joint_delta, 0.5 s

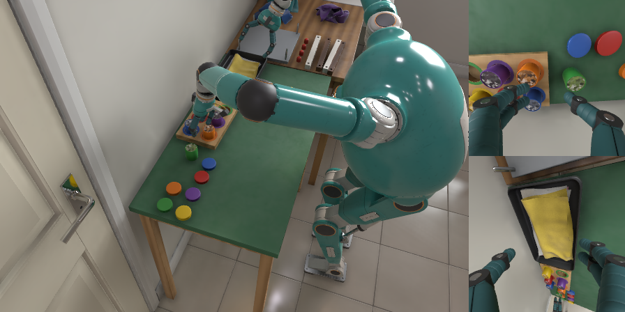R joints 109 98 -85 118 97 -49 -131, 533 -271 136, 40 32 -86, -92 14 -38, 100, tips 0 -59 146, 12 58 147, -12 57 147. L joints 138 63 -120 98 -74 55 136, 578 186 99, 20 -4 -98, 15 99 -1, 53, tips 0 35 145, 12 -34 147, -12 -35 147. Torso joints 390. Base. Camera 181 1010 1009, 21 -62 -76, -94 -33 1

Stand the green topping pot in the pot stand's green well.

R500500500500500500500501t500500500i500500500m500500500 L476544480481485495518501t500500500i500500500m500500500 B500500500
